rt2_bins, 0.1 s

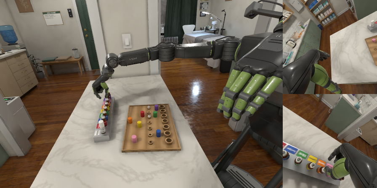R 669 -495 104, -8 6 -99, 90 -43 -10, 10, tips 15 30 123, 15 66 125, 6 44 74, -10 40 66, -22 39 60. L 446 131 335, 0 0 -100, -100 0 0, 96, tips 15 12 123, 21 -106 124, 4 -106 125, -13 -107 122, -28 -104 102. Base. Camera 746 290 511, -33 -81 -48, -91 41 -6

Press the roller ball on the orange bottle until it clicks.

0 129 128 135 128 128 128 216 128 127 128 128 128 128 128 128 128 128 128 128 128 128 128 128 128 128 128 128 128 0 128 128 128 128 128 128 128 128 128 128 128 128 128 128 128 128 128 128
